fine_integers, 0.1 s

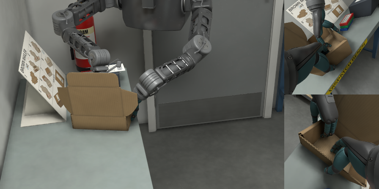R 623 -46 846, -22 -6 -97, 93 28 -23, 63, tips 15 6 124, 21 84 125, 4 86 125, -13 88 122. L 668 77 842, -1 0 -100, -4 100 0, 26, tips 15 -37 124, 21 -78 125, 4 -79 125, -13 -74 122. Base. Camera 2157 675 1897, -81 -29 -51, -31 95 -5
62281,-4562,84577,-17868,-23917,2777,6348,1528,646,12394,2110,8371,12539,392,8618,12482,-1256,8807,12207,66797,7675,84221,664,-31341,46,2632,1484,-3684,12375,2113,-7763,12531,420,-7870,12457,-1258,-7447,12160,0,0,0

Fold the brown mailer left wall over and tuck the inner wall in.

61985,-4766,85470,-17850,-23769,3202,7877,1543,552,12391,2107,11014,12141,394,8902,12497,-1252,8869,12204,66715,7595,84186,647,-31342,58,0,2080,-7335,10273,2015,-5437,11952,419,-6823,12194,-1259,-7147,12065,-1,5,3
